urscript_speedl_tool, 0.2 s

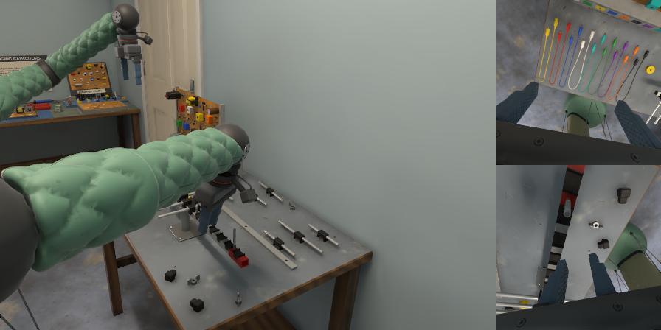R -79 436 708, -22 97 11, -46 0 -89, 31. L -417 209 1317, 0 100 0, 61 0 -79, 110. Camera 577, 1 38 93, 100 -3 0

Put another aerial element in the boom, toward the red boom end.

speedl(in_tool([0.135, -0.224, -0.016, 0.08, 0.18, 0.36]), a=5) # right
rq_move(189) # right
speedl(in_tool([0.002, 0.001, 0.001, 0.00, 0.00, 0.00]), a=5) # left
rq_move(0) # left
